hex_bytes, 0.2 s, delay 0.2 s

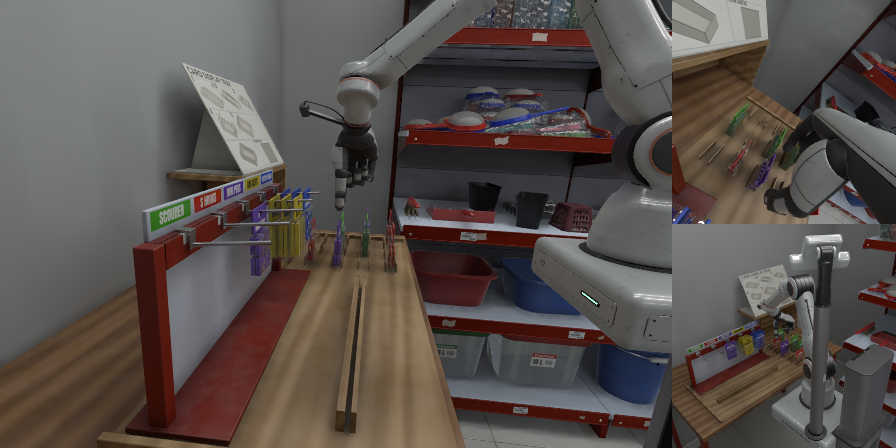R 21 163 933, -6 100 -1, 10 2 100, 48, tips 21 19 177, 21 114 178, 9 62 105, -14 57 94, -30 55 85. Base. Camera 356, 1 24 97, 100 -4 0

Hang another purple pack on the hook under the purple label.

7F781284A800800800A56800800800800800800800800800800800800800800800800800800
